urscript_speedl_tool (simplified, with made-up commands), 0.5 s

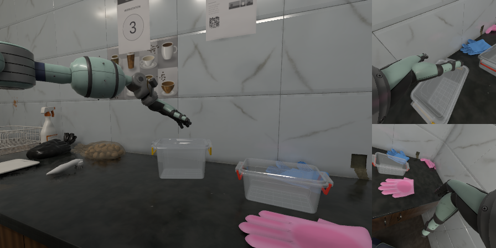R 132 -35 72, 0 100 0, 93 0 38, 96, tips 15 -12 123, 21 106 124, 4 106 125, -13 107 122. L -48 91 657, 25 95 -19, -63 1 -77, 92, tips 96 -41 93, 27 -143 97, 4 -153 102, -14 -135 102. Camera 1117, 0 9 100, 100 1 0

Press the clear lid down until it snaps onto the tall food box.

right: speedl(in_tool([0.000, 0.000, 0.000, 0.00, 0.00, 0.00]), a=5)
right: rq_move(0)
right: set_thumb([0.000, 0.000, 0.000])
right: set_index([0.000, 0.000, 0.000])
right: set_middle([0.000, 0.000, 0.000])
right: set_ring([0.000, 0.000, 0.000])
left: speedl(in_tool([0.000, 0.000, 0.000, 0.00, 0.00, 0.00]), a=5)
left: rq_move(181)
left: set_thumb([-0.052, -0.044, -0.006])
left: set_index([0.001, 0.010, 0.011])
left: set_middle([0.000, 0.021, 0.017])
left: set_ring([-0.004, -0.005, 0.001])
